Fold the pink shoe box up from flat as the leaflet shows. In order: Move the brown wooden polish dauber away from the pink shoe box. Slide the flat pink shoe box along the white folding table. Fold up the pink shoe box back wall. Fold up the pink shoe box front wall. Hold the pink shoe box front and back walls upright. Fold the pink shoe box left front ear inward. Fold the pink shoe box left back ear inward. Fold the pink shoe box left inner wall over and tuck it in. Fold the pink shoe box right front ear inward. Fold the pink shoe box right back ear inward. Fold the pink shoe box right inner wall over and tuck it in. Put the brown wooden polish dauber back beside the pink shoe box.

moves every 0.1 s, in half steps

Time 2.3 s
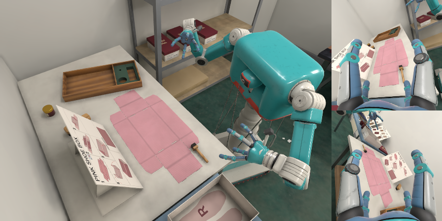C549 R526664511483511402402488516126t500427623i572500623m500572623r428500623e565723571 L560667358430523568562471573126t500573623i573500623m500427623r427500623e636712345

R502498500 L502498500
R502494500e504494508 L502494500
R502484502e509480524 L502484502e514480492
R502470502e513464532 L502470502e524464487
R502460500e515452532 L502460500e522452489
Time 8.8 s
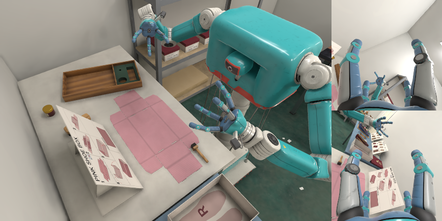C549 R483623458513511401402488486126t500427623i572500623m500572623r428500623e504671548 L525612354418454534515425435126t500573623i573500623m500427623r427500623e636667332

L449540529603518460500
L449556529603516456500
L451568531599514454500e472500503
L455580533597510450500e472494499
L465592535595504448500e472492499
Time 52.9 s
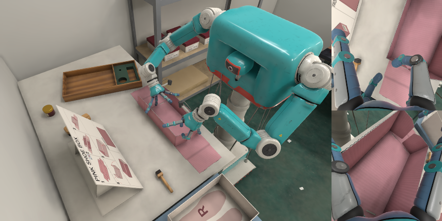C549 R497712443543569442419502442126t500395599i604500600m500605599r395500599e503676540 L518697390453588506488487598032t500523611i596500609m500477611r405500609e602687367

Rm500506489r495500491 L565528456515482476500
Rm500506489r495500491 L563528456513482476500
R504520504m500506489r495500491 L563526456513482476500e541506475
R504520504m500506489r495500491 L565526456513482476500e547492447
Rt500499499m500506490r495500492 L565528454515482476500e552480433
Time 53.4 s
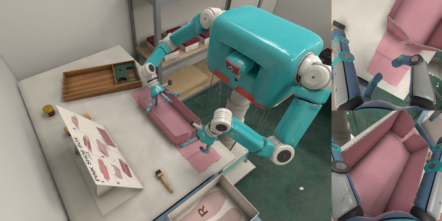C549 R497713443543570443419502442126t500395599i604500600m500605599r395500599e503676540 L537705378472595512467479592032t500523611i596500609m500477611r405500609e614689360

Rm500505490r495500492 L563530456513482476500e554472431
Rm500505490r495500492 L557540461509482476500e551466437
Rm500505490r495500492 L549554465505484476500e543476459
Rm500505490r495500492 L531574477496490480500e524496489
Rm500505490r495500492 L512584492488496486500e506510510
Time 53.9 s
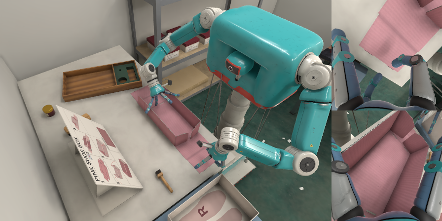C549 R497713443543570443419502442126t500395599i604500600m500605599r395500599e503676540 L552720368491598515449482584032t500523611i596500609m500477611r405500609e626684348

Rt500498498m500505490r495500492 L500564500490500492500
Rm500505490r495500492 L498540500
Rt500498497m500505490r495500492 L498516500
Rm500505490r495500492 L498504502
Rt500498497m500505490r495500492 Lm500499502
Rm500505489r495500492 Lm500498503
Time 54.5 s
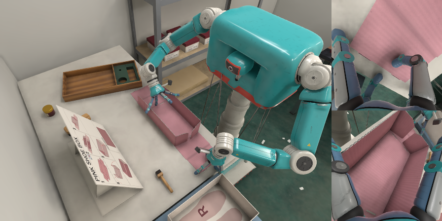C549 R497713443543570443419502442126t500395599i604500600m500605599r395500599e503676540 L552730367494599510449488585030t500522611i596500609m500479609r405500609e626685350

Rm500505489r495500492
Rm500505490 L498506502m500498504
Rm500505490 L498508502
Rm500505490r495500493 Lm500497505
Rm500505490 Lm500496505
Rm500505490 L496508504
Rm500505490 Lm500495506
Rm500505490 L494508508
Rm500505490 L483504522500500500500m500494507
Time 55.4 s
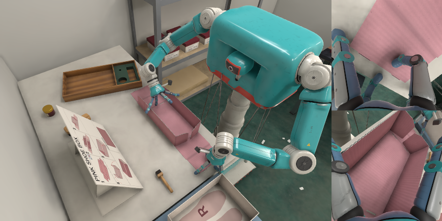C549 R497713443543570443419502442126t500395599i604500600m500605599r395500599e503676540 L552730368494599509448489585031t500522611i596500609m500478610r405500609e626685350

Rm500505490 L473500535502500500500
Rm500505490r496500493 L481496526514500506500
Rm500505490r496500493 L492492512524500513500
Rm500505490r496500493 L496484508526502517500
Rm500505490r496500493 L494474508524502515500m500504501
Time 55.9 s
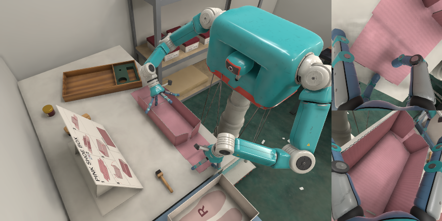C549 R497713443543570443419502442126t500395599i604500600m500605599r395500599e503676540 L549727372486596523450473582040t500522611i596500609m500469617r405500609e627687351

Rm500505490 L492466510516500508500m500507499
Rm500505490 L490458514m500510496
Rm500505490r496500493 L485456522498502500500m500513495
Rt500499498m500505490r496500493 L481456528496502498500m500515493
Rm500505490r496500493 L475458533496502498500m500518492
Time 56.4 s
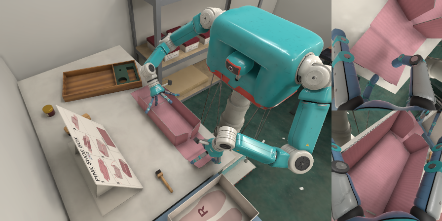C549 R497713443543570443419502442126t500395599i604500600m500605599r395500598e503676540 L546716375486596524450472582042t500523611i596500609m500467615r404500609e624686351

R504518504m500505490r496500493 L479468529498502498500m500520491
R504512504494500494500m500505490 L506496492m500519492
R504506504496500496500m500505490 L533528457m500514495
R504500502m500505490r496500493 L537552453506500504500e564504488
R504496502496500496500m500505490 L523560469508500506500m500501500r499500499
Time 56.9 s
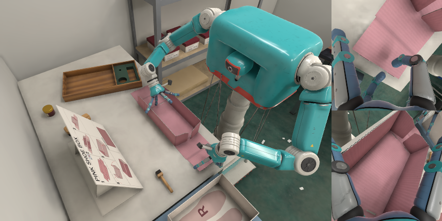C549 R497712444543570443419502442126t500395599i604500600m500605599r395500599e503676540 L551722369485596526450471582022t500522611i596500609m500487607r404500609e629685349

R504496502m500505490 L510552490506500504500m500493504
Rm500505490 L496536506504500504500m500491504
Rm500505490 L483518524m500492503
Rm500505491 L475498535
Rm500505491 L477476533498500498500
